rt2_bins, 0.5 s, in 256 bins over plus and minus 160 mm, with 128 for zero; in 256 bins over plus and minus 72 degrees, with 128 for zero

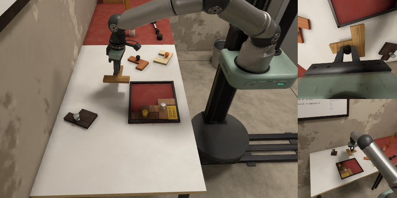R 68 -647 110, -2 -11 -99, 98 -19 0, 23. Camera 866 -541 719, -70 4 -71, 4 100 1

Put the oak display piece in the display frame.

0 181 181 128 128 128 45 228
